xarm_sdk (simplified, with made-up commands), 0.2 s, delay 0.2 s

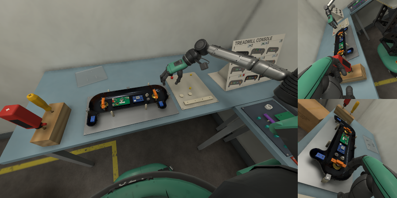R 516 -263 99, 1 3 -100, 20 98 3, 56, tips 15 13 125, 23 83 125, 6 84 125, -10 41 66, -21 38 59. L 342 460 223, -1 0 -100, -26 97 0, 16, tips 17 -25 107, 17 -68 108, 6 -43 74, -10 -41 66, -21 -39 59. Base. Head -15 47. Camera 117 -20 515, 59 -18 -79, -25 -97 2
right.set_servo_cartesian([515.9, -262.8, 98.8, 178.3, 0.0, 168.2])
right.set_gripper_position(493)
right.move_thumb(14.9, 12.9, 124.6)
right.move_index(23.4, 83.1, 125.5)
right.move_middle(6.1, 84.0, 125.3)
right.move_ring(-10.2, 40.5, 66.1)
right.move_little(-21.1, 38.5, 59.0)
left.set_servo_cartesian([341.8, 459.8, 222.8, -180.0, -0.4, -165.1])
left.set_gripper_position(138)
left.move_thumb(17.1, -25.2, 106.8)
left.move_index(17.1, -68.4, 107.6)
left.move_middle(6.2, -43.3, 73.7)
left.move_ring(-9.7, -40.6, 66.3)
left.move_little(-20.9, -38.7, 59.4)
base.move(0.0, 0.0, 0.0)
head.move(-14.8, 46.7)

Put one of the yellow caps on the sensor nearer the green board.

right.set_servo_cartesian([519.5, -327.3, 97.3, 179.3, -0.1, 161.3])
right.set_gripper_position(311)
right.move_thumb(15.2, 18.6, 124.6)
right.move_index(23.5, 75.1, 125.5)
right.move_middle(6.1, 74.7, 125.4)
right.move_ring(-10.3, 40.8, 65.4)
right.move_little(-20.6, 38.5, 59.1)
left.set_servo_cartesian([341.8, 459.7, 222.6, -180.0, -0.4, -165.1])
left.set_gripper_position(135)
left.move_thumb(17.1, -25.3, 106.8)
left.move_index(16.7, -68.4, 107.5)
left.move_middle(6.2, -43.3, 73.9)
left.move_ring(-9.8, -40.7, 66.4)
left.move_little(-20.6, -38.6, 59.3)
